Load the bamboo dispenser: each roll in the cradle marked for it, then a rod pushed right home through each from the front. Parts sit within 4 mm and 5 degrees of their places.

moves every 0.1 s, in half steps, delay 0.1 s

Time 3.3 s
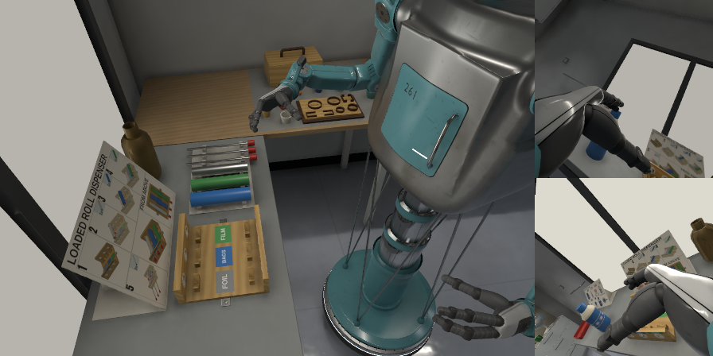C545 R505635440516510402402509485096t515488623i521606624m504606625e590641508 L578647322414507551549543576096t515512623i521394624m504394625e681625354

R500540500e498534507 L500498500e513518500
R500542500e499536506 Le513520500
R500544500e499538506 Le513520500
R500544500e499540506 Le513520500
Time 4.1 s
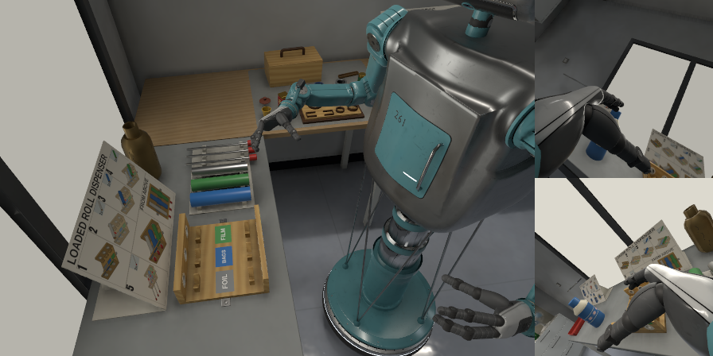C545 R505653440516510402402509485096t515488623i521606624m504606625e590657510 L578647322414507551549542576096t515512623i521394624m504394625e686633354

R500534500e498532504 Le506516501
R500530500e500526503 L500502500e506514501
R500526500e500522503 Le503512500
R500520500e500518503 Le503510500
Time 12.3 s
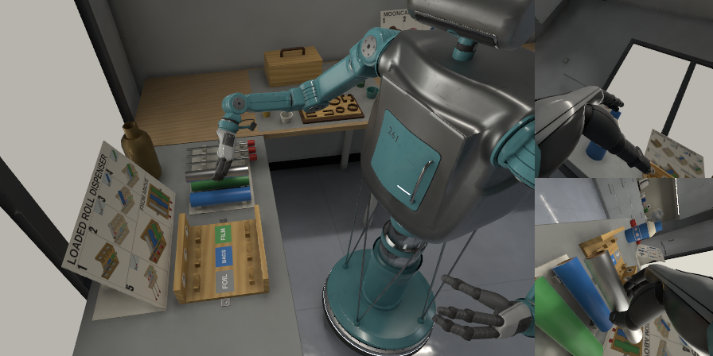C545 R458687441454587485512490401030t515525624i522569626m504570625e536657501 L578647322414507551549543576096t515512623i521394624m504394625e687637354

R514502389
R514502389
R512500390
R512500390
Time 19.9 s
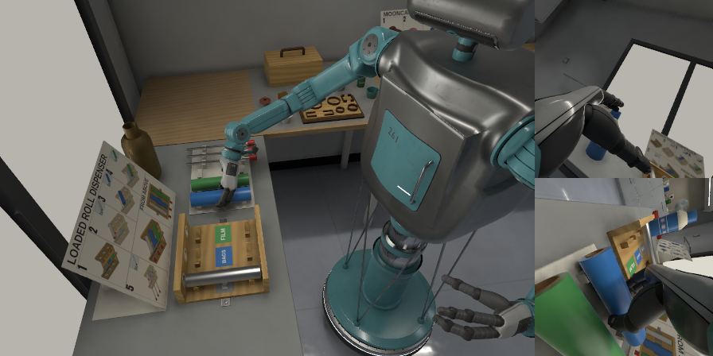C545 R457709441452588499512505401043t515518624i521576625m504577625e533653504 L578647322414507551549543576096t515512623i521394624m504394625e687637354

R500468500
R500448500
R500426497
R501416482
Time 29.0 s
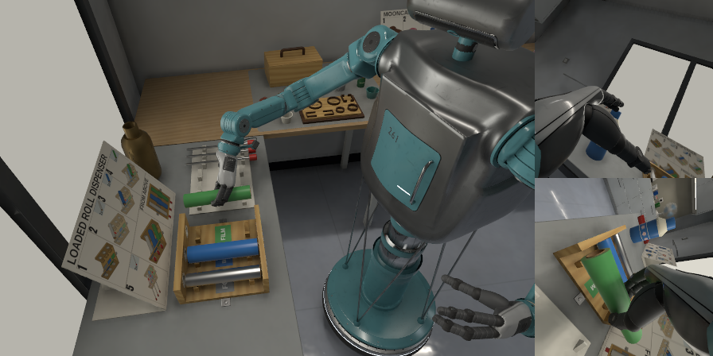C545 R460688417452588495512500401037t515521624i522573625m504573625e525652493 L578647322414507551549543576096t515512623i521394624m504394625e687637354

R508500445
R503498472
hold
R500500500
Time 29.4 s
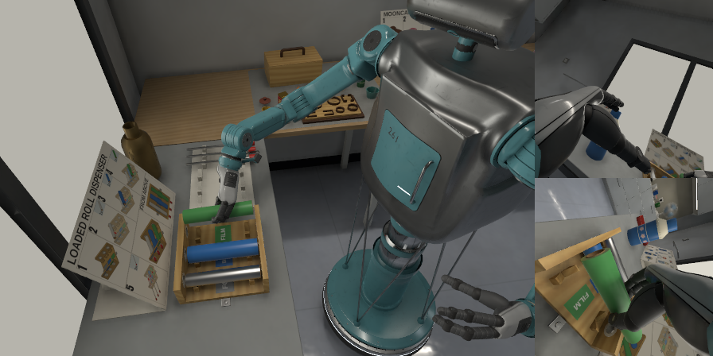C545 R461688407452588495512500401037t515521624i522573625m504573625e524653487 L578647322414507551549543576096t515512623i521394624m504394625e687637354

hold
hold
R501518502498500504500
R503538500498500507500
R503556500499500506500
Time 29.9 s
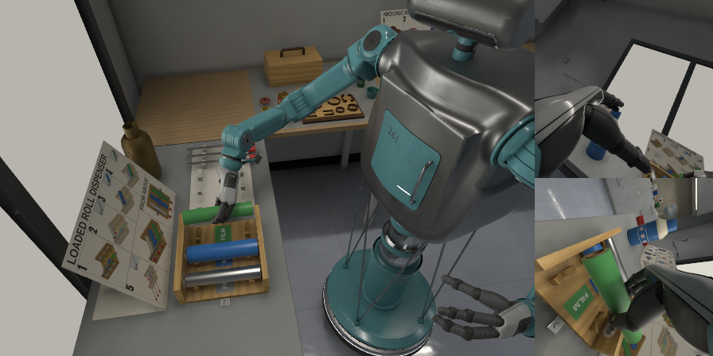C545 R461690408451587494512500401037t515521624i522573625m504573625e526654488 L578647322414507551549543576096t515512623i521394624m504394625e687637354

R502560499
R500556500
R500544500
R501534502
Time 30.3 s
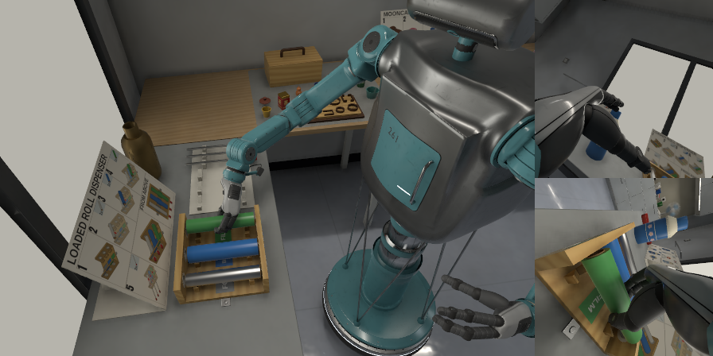C545 R461702407449586494512500401037t515521624i522573625m504573625e528657486 L578647322414507551549543576096t515512623i521394624m504394625e687637354

R501526502t501509498i499494499m500496499
R500514500t500503500i500498500m500499500
Rt500499500i500501500m500501500
Rt500499500i500501500m500501500
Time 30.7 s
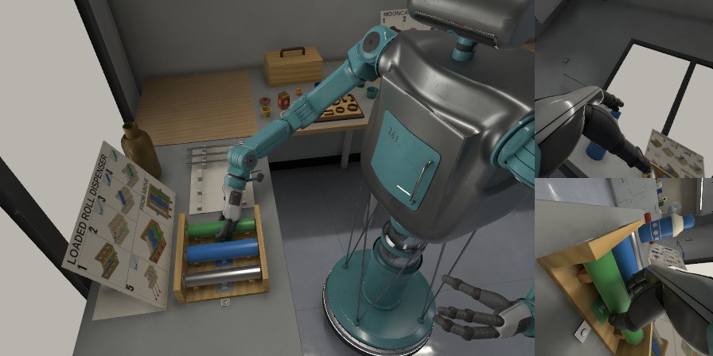C545 R461706407449586494512500401038t515521624i521573625m504574625e529658486 L578647322414507551549543576096t515512623i521394624m504394625e687637354

R500500500t500498500i500502500m500502500
Rt500498500i500502500m500502500
Rt500496500i500504500m500504500
Rt500496500
Ri500502500
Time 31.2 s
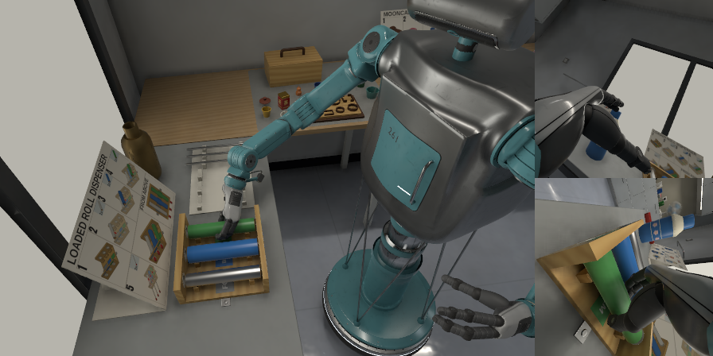C545 R461706407449586494512500401047t515517624i522578625m504578625e529658486 L578647322414507551549543576096t515512623i521394624m504394625e687637354

R500488500
R500466500
R499440506
R501418514
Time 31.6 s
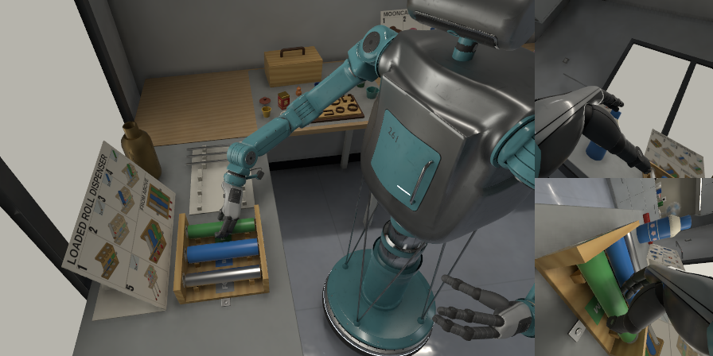C545 R461700408449586494512500401049t515515624i522578625m504579625e528656487 L578647322414507551549543576096t515512623i521394624m504394625e687637354

R502422534503502495500t500506500i499494500m500494500
R501446558510502487500t500512500i499489500m500489500
R501478581515502480500t500512500i500488500m500488500e491476540
R502496598517504479500t500502500i500499500m500499500
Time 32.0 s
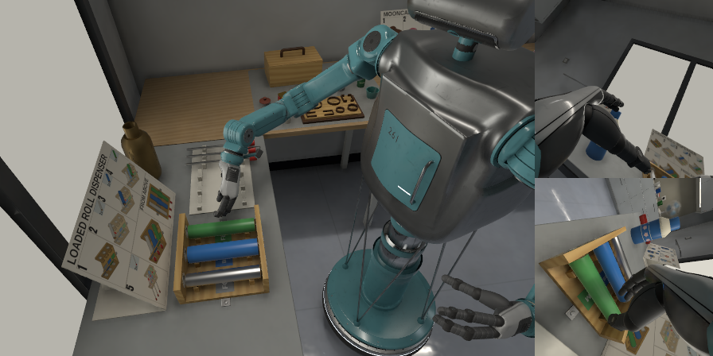C545 R462688419455590500511505401030t515524624i521569625m504570626e525651495 L578647322414507551549543576096t515512623i521394624m504394625e687637354

R504506604517504479500t500505499i500497499m500498499
R504508607517504479500t500503500i500497500m500496500
R504510607518504478500m500495500
R502508606518504478500m500496500
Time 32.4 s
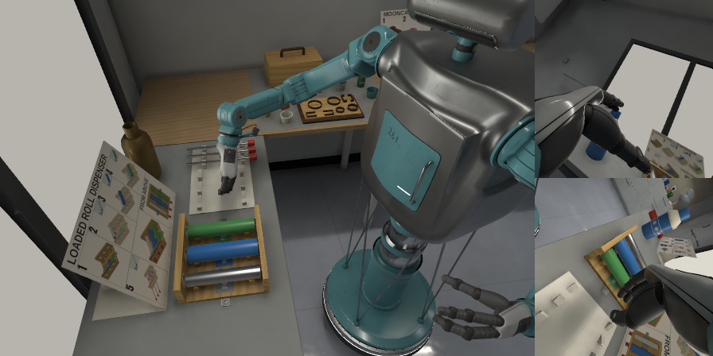C545 R463690442469594512509515402023t515528624i521566625m504566625e525646506 L578647322414507551549543576096t515512623i521394624m504394625e687637354

R501508607518504478500t500504499i500498499
R502508606517504479500t500501500i500499500
R502508606517504479500t500504499i500497499m500499499
R502510606519504479500t500507498i500495499m500497499
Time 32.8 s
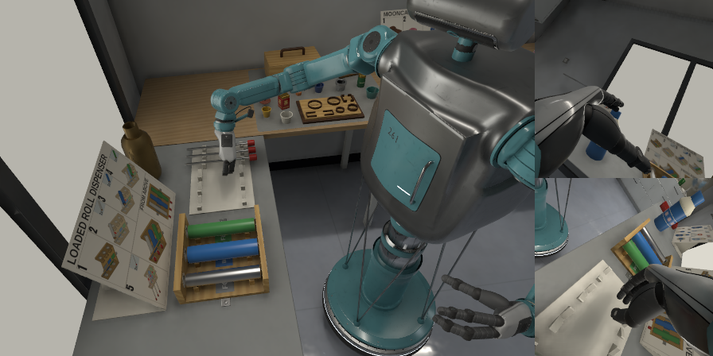C545 R464692464484596524510526404019t516530624i521564625m504565625e526640512 L578647322414507551549543576096t515512623i521394624m504394625e687637354

R503516597518504481500t500499500i500501500m500500501
R501524581513504484500m500500501
R501532558510502490500
R500536538
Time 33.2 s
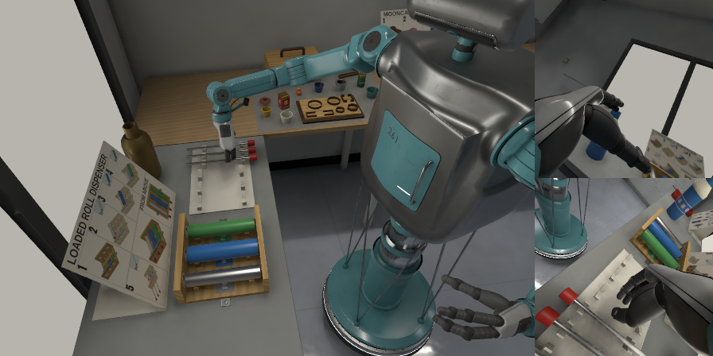C545 R464696482495594533511534407019t515530624i521564625m504564626e525637514 L578647322414507551549543576096t515512623i521394624m504394625e687637354

R501530520
R499516508
hold
hold
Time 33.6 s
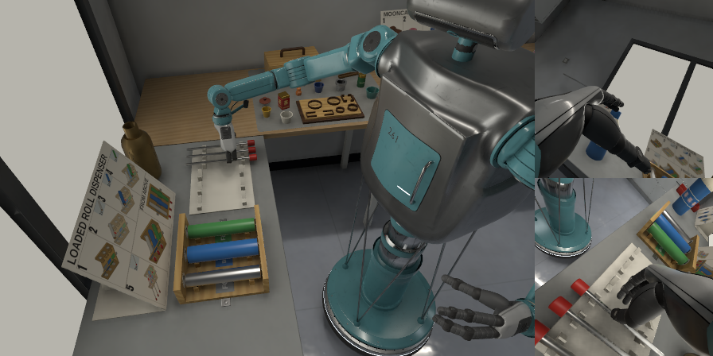C545 R464700485496594534511535407020t515530624i521564625m504564626e526638514 L578647322414507551549543576096t515512623i521394624m504394625e687637354

hold
R500514503
R499530508
R500538513
R500536513t500502501i500499501m500497500
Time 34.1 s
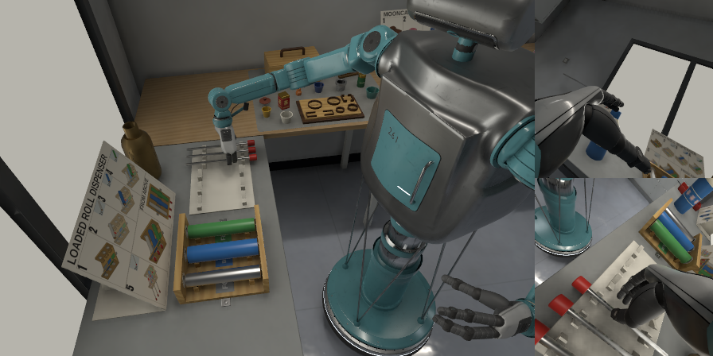C545 R464705486496594534511535407020t515530624i521564625m504564626e526640513 L578647322414507551549543576096t515512623i521394624m504394625e687637354

R500530510t500504501i500497501m500495500
R499522508i500496500m500495500
R499512506t500506500i500493500m500494500
Rt500506500i500493500m500494500
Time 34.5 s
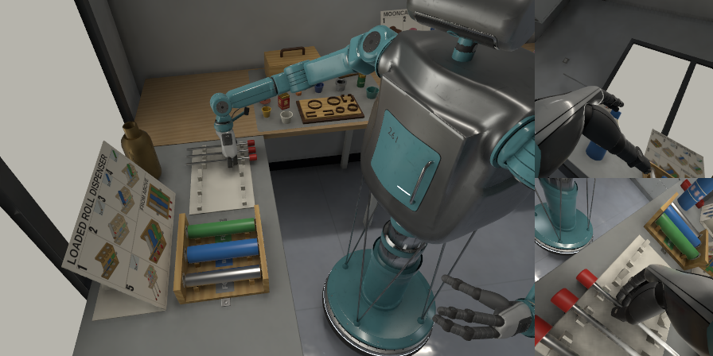C545 R464710488496594534511535407011t516534625i521561626m504559626e526641511 L578647322414507551549543576096t515512623i521394624m504394625e687637354

Rt500506500i500494500m500494500
Rt500501499i500493499m500499499
Rt500505499i500497499m500498499
Rt500510497i500495498m500496498
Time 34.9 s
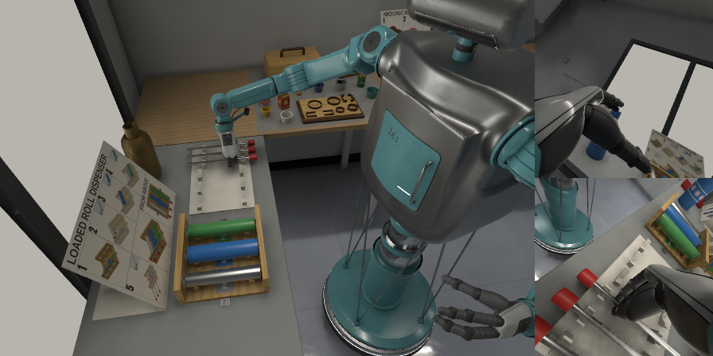C545 R464710488496594534511535407007t515534625i521556626m504556626e526641511 L578647322414507551549543576096t515512623i521394624m504394625e687637354

R500500500t501515495i499493497m500495498
Rt501515495i499492497
Rm500494497
hold
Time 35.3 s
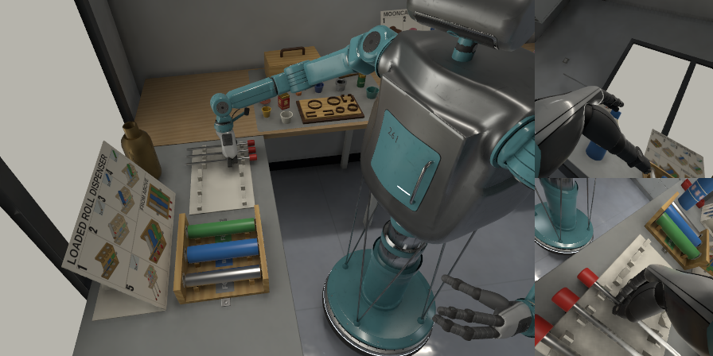C545 R464710488496594535511535407005t515537625i521556626m504556626e526641511 L578647322414507551549543576096t515512623i521394624m504394625e687637354

Ri499491497
R502490499
R504470499
R512458496
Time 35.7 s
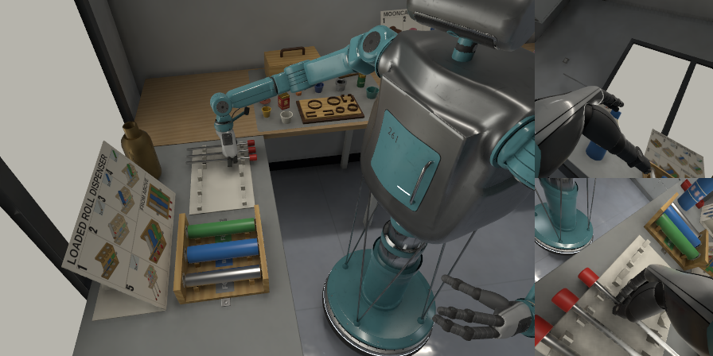C545 R464707488496594534511535407005t515536625i521556626m503556626e526640513 L578647322414507551549543576096t515512623i521394624m504394625e687637354

R520460489497502500500
R534472478490500497500
R551486464479500496500
R567496452472500497500
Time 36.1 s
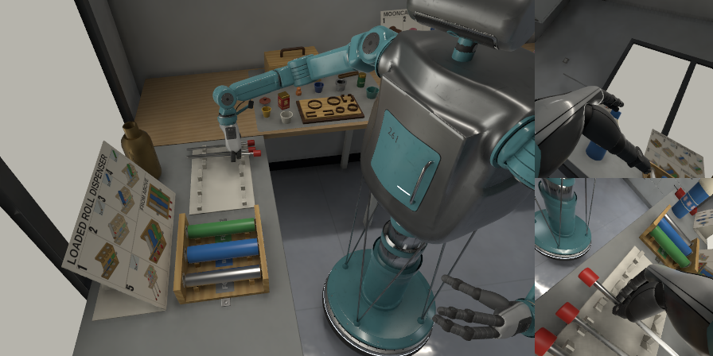C545 R471701483497596528511528405004t515536625i521556626m503556626e531639519 L578647322414507551549543576096t515512623i521394624m504394625e687637354

R580500444469500497500
R588502437466500496500
R591502435465500495500
R590504433465500495500
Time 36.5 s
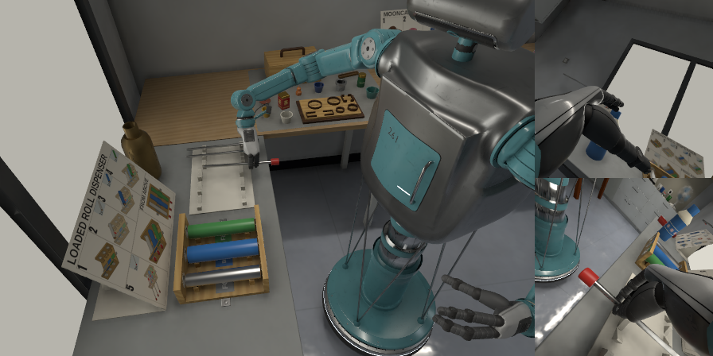C545 R489702470499600505512505401004t515536625i521556626m503556626e542639528 L578647322414507551549543576096t515512623i521394624m504394625e687637354

R590504433466500496500
R591504435466500496500
R591504435465500495500
R591506435465500495500
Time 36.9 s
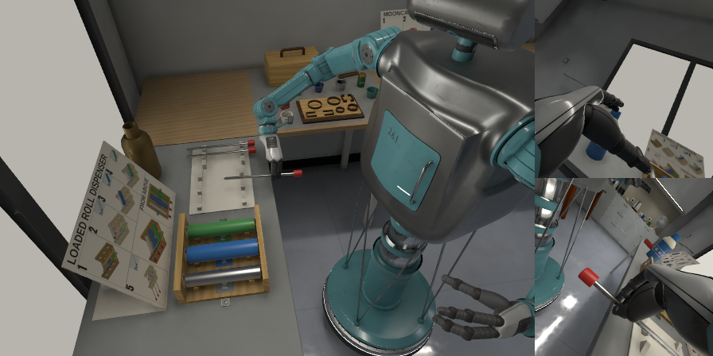C545 R508702455502598481512481402004t515536625i521556626m503556626e554642531 L578647322414507551549543576096t515512623i521394624m504394625e687637354

R590506433466500496500
R590504433466500496500e563530493
R590504433466500496500e566534486
R586506431466500496500e567540475
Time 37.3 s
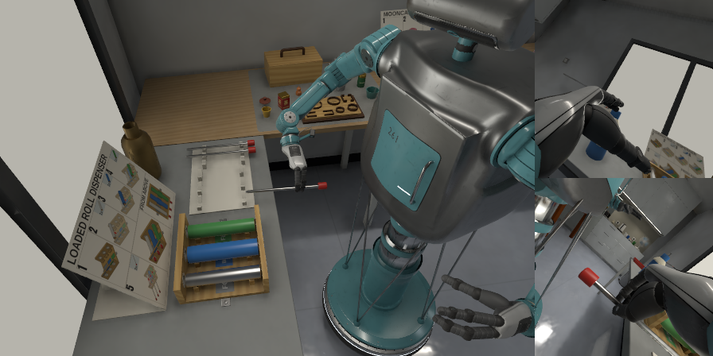C545 R527703441505591458511458410004t515536625i521556626m503556626e567649530 L578647322414507551549543576096t515512623i521394624m504394625e687637354

R578506428466500496500
R562506417475500497500
R540504402
R520502390
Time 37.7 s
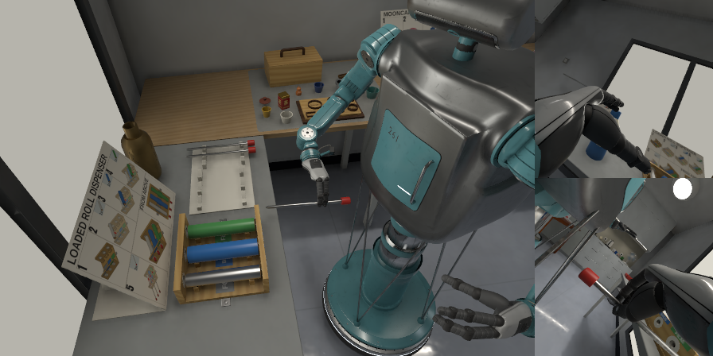C545 R541704423507582443509443419004t515536625i521556626m503556625e576658521 L578647322414507551549543576096t515512623i521394624m504394625e687637354

R510502387
R506502385500500500500
R506500385
R504500387
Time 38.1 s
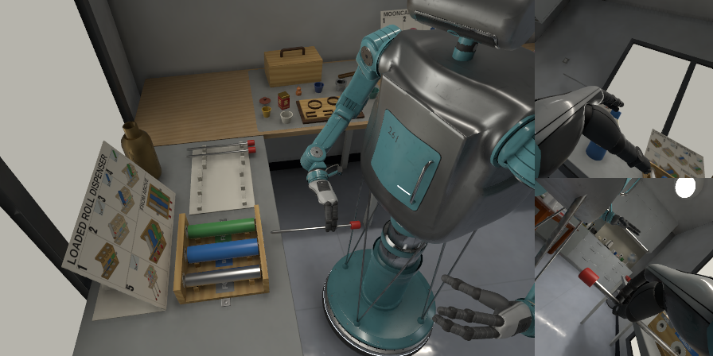C545 R543705399507582443510443419004t515536625i521556626m503556625e571668505 L578647322414507551549543576096t515512623i521394624m504394625e687637354

R504502392
R503502408
R502502432t500514495m501496498
R500500459
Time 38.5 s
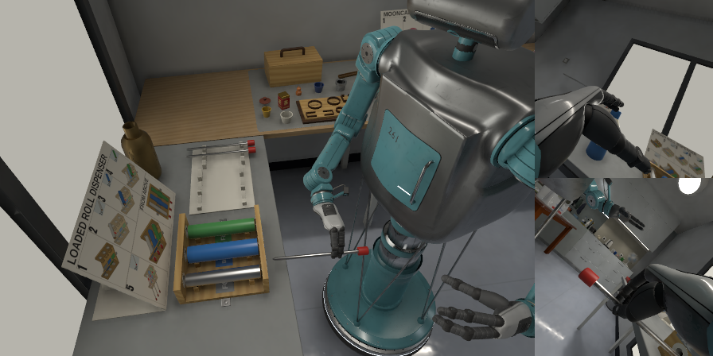C545 R544705379507582443510443419004t515536625i521556626m503556626e568674489 L578647322414507551549543576096t515512623i521394624m504394625e687637354

R501500482
hold
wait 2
R487502503
R474504503500498500500
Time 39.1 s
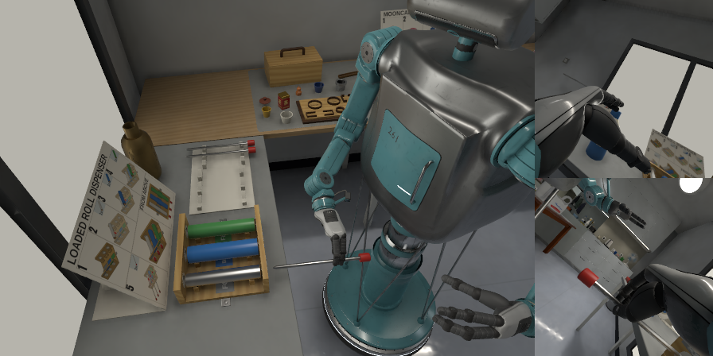C545 R544705377507582443510443419005t515537625i521556626m504556626e567674487 L578647322414507551549543576096t515512623i521394624m504394625e687637354

R470502501
R475500497
R486500498
R494500499
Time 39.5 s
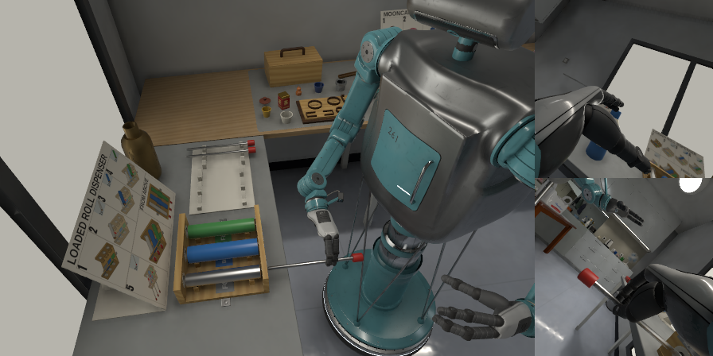C545 R539705377507582443510443419005t515537625i521556626m504556626e564674486 L578647322414507551549543576096t515512623i521394624m504394625e687637354

hold
hold
hold
R476500499t501516494i500489495m500494497
R451498496t502517494i500488495
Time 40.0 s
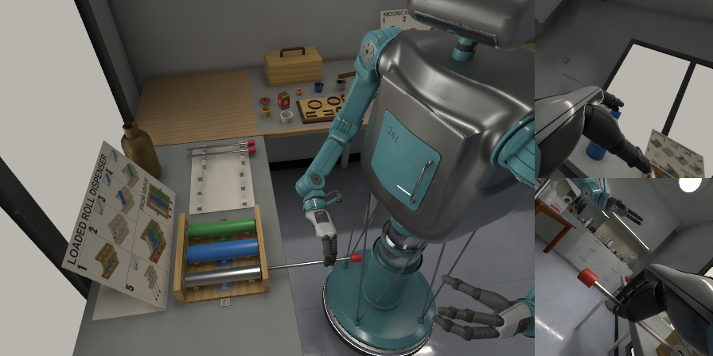C545 R538706377507582443510443419005t515537625i521556626m504556626e562674485 L578647322414507551549543576096t515512623i521394624m504394625e687637354

R430498492
R421498491i499489496
R416498490
R417498492
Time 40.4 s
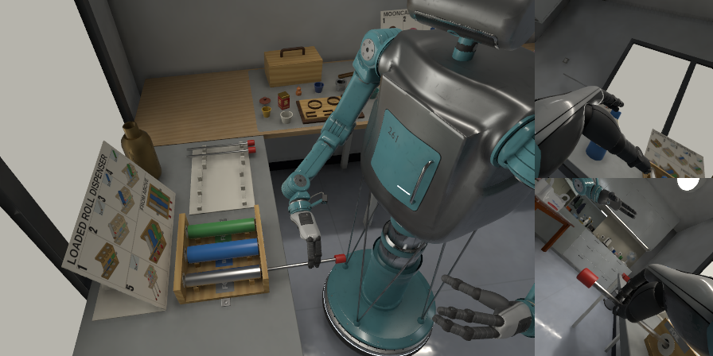C545 R523705375507582443510443419004t515536625i522555625m504556625e552672479 L578647322414507551549543576096t515512623i521394624m504394625e687637354

R417500492
R418500491
R431498494
R448498496t501513496i499492497m501495499
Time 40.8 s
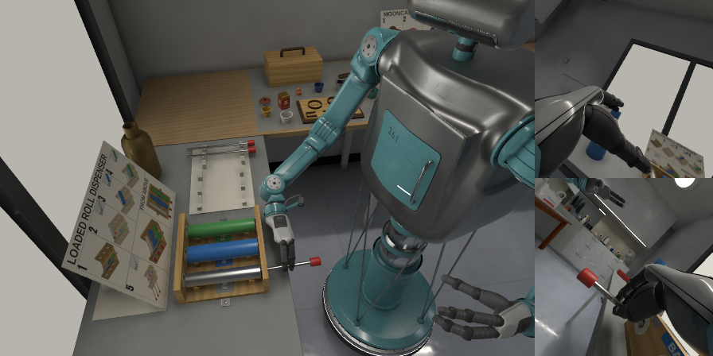C545 R506705373508582443510443419004t515536625i522555626m504556625e543668471 L578647322414507551549543576096t515512623i521394624m504394625e687637354

R472500497t500504499i500497499m500498500
Rt500499500i500501500m500500499
Rt500499500m500501499
R501500502t500499500i500502500m500502499
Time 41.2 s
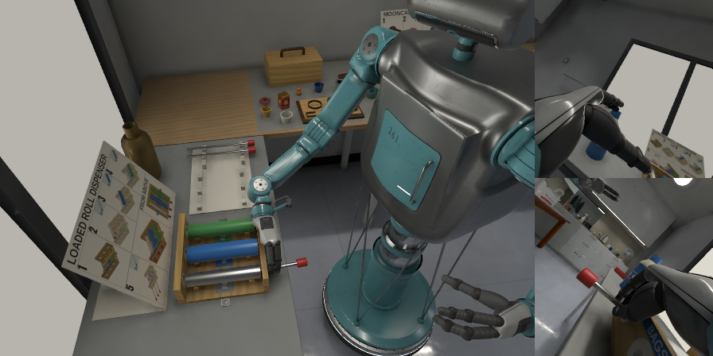C545 R501705373507582443510443419007t515534625i522556626m504557626e540667469 L578647322414507551549543576096t515512623i521394624m504394625e687637354

R510502503500502503500t500498500i500503500m500503500
R521502504499504506500t500495500i500507500m500506500
R528502503499504506500t500490499i500511500m500510500
R528502503499504506500t501489500i500512500m500511500
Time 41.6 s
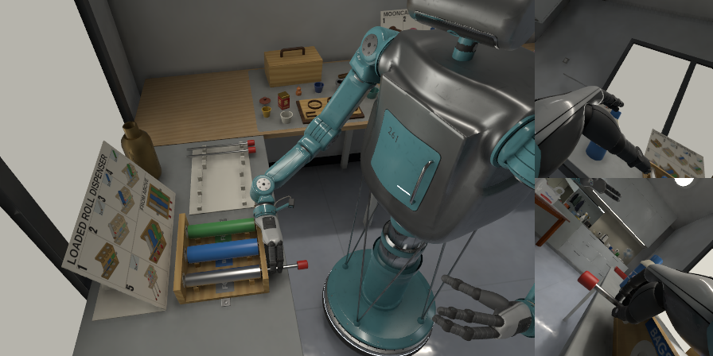C545 R504705373504582443510443419015t515531625i522561626m504561625e544669472 L578647322414507551549543576096t515512623i521394624m504394625e687637354

R525502503499504506500
R525502503499504506500t500496500
R527502502499504506500
R528502500498506507500
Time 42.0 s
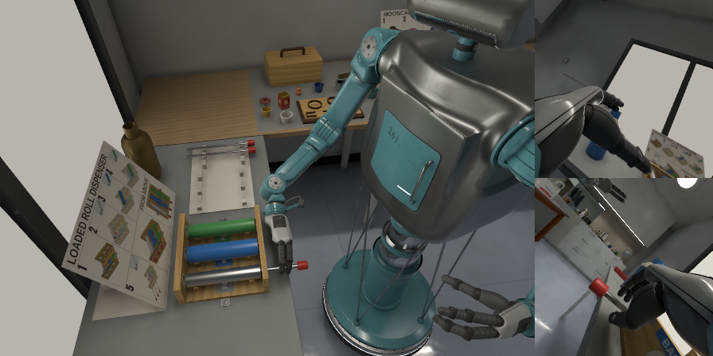C545 R509706374499582442510443419034t515522625i522571626m504571625e549671475 L578647322414507551549543576096t515512623i521394624m504394625e687637354

R537502504497508510500i499500500
R548504505499508511500t500505500i499496500m500497500
R551504506499508511500t500507500i500494500m500494500
R544502504497508510500i500494500
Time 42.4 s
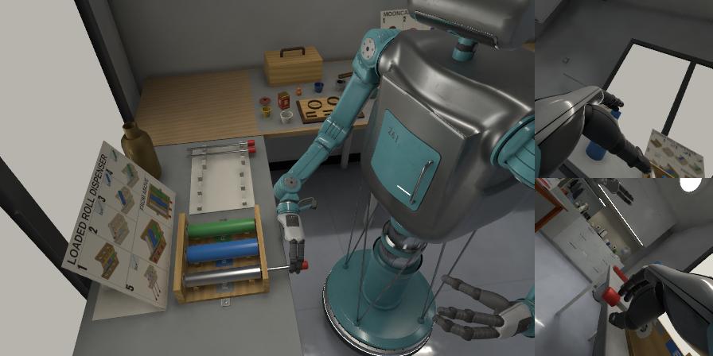C545 R517706375490581442510443419031t515524625i521569626m504570626e558674480 L578647322414507551549543576096t515512623i521394624m504394625e687637354

R527500502t500506500i500493500m500494500
R510500500500502503500t500505500i500494500m500494500
Rt500500499i500493500m500499500
Rt501506498i500496498m500498499
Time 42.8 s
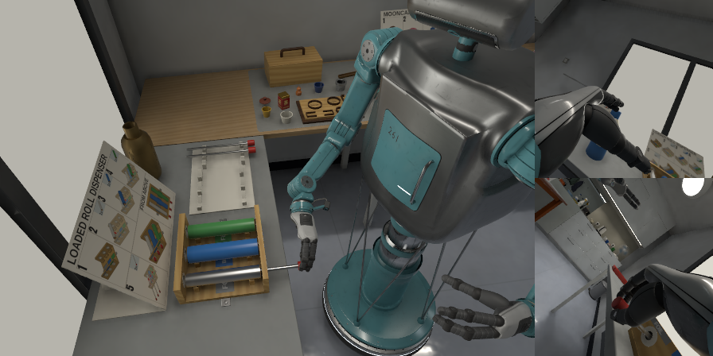C545 R521706375485580442509442419021t515528625i521563626m504564626e561674482 L578647322414507551549543576096t515512623i521394624m504394625e687637354

Rt501513496i499493497m501497498
Rt502519495i499491496m501495498
Rt502517495
Ri500490497m500495498
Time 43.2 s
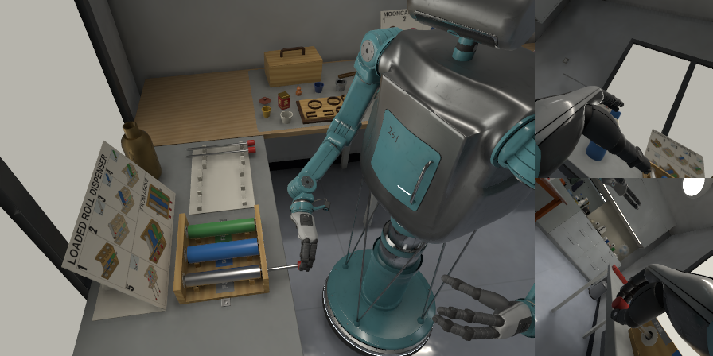C545 R521706375485580442509442419019t515530624i521562625m504564625e561674482 L578647322414507551549543576096t515512623i521394624m504394625e687637354

hold
R496498501
R487494500
R472492500
R456494496
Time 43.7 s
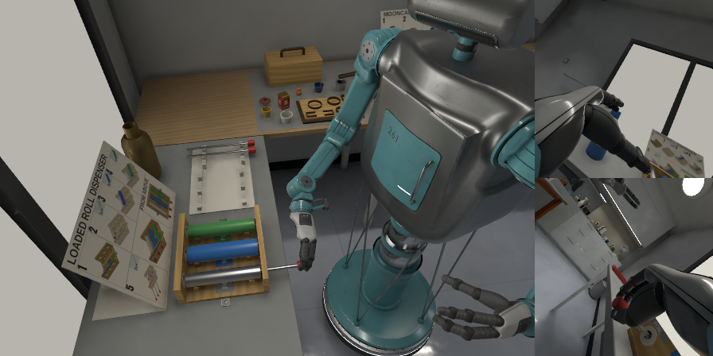C545 R520706375486580442509442419018t515530624i522562626m504564625e559674481 L578647322414507551549543576096t515512623i521394624m504394625e687637354

R447498494
R443500492
R449500494
R461498496
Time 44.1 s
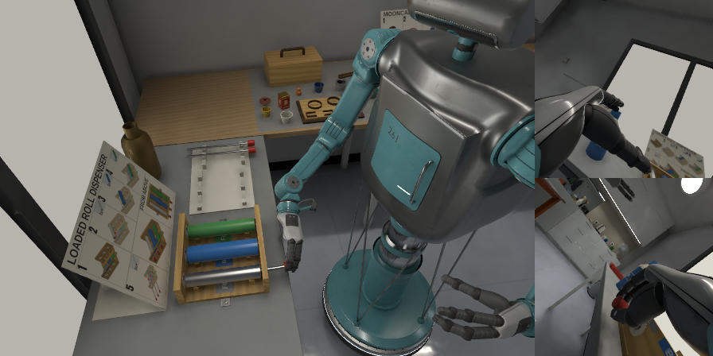C545 R509705374486580441510442419018t516530624i522562626m504564625e552672477 L578647322414507551549543576096t515512623i521394624m504394625e687637354

R470500498
R476500499
R478500497
R476500499
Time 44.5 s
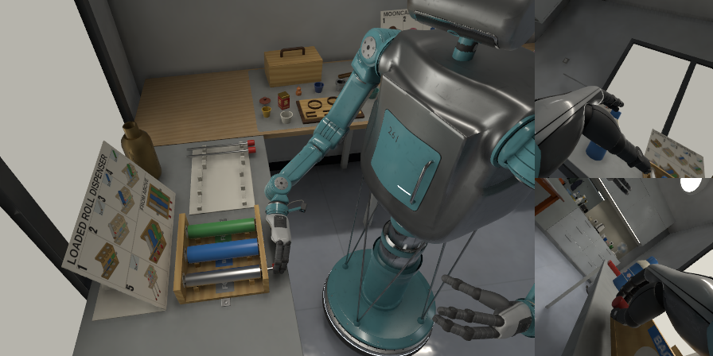C545 R503705373486580442510442419018t516530624i522562626m504564625e549671474 L578647322414507551549543576096t515512623i521394624m504394625e687637354

R482500499t500508498i499495498m500497499
R490500500t500499500i500499500m500499500
Ri500501500m500501500
Rt500498500i500501500m500502500
